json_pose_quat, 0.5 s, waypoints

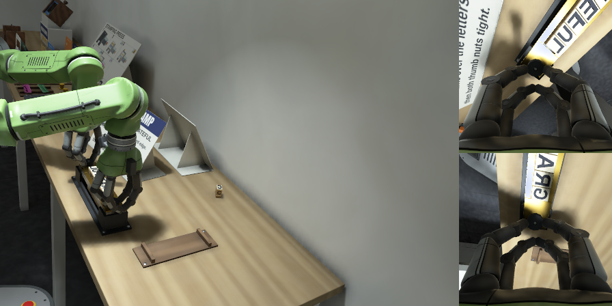R 422 -139 72, 0 1 -100, 84 55 1, 20, tips 18 -18 146, 18 18 146, -18 5 145, -18 -5 145. L 316 71 71, -1 0 -100, -50 -86 0, 21, tips 19 18 146, 18 -19 146, -18 -5 145, -18 5 145. Base. Camera 442 -907 600, 25 87 -43, 97 -19 18
{"right": {"position": [0.422, -0.139, 0.072], "rotation": [0.000, -0.475, -0.880, -0.003], "gripper": 0.020, "thumb": [0.018, -0.018, 0.146], "index": [0.018, 0.018, 0.146], "middle": [-0.018, 0.005, 0.145], "ring": [-0.018, -0.005, 0.145]}, "left": {"position": [0.316, 0.071, 0.071], "rotation": [0.000, -0.965, 0.261, 0.004], "gripper": 0.021, "thumb": [0.019, 0.018, 0.146], "index": [0.018, -0.019, 0.146], "middle": [-0.018, -0.005, 0.145], "ring": [-0.018, 0.005, 0.145]}, "base": [0.000, 0.000, 0.000]}

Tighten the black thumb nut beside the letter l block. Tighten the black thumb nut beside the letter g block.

{"right": {"position": [0.417, -0.141, 0.072], "rotation": [0.001, -0.613, -0.790, -0.001], "gripper": 0.006, "thumb": [0.019, 0.007, 0.133], "index": [0.018, -0.019, 0.124], "middle": [-0.018, -0.028, 0.121], "ring": [-0.018, 0.029, 0.121]}, "left": {"position": [0.321, 0.075, 0.071], "rotation": [-0.001, -0.911, 0.412, 0.004], "gripper": 0.006, "thumb": [0.018, -0.009, 0.132], "index": [0.018, 0.020, 0.124], "middle": [-0.018, 0.029, 0.120], "ring": [-0.018, -0.029, 0.121]}}
